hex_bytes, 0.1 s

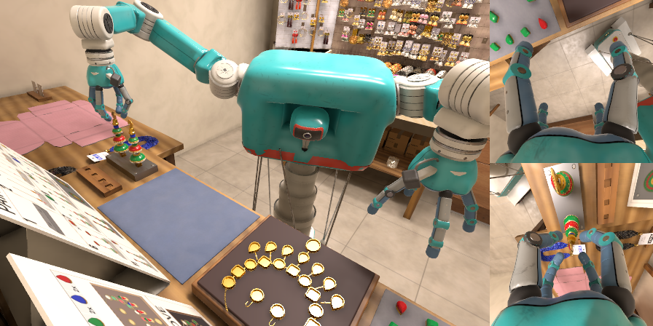R -339 284 688, 0 100 -1, -100 0 10, 38, tips 0 -26 123, 25 0 123, 0 26 123, -26 0 123. L 301 311 343, 0 100 1, -97 0 25, 126, tips 0 73 123, 73 0 123, 0 -73 123, -73 0 123. Base. Camera 431, 2 53 85, 100 -3 0

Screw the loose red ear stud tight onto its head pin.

7EF7EA7638008008009B4800800800800800800800800800800800800800800800800800800000800800800800800800800800800800800800800800800
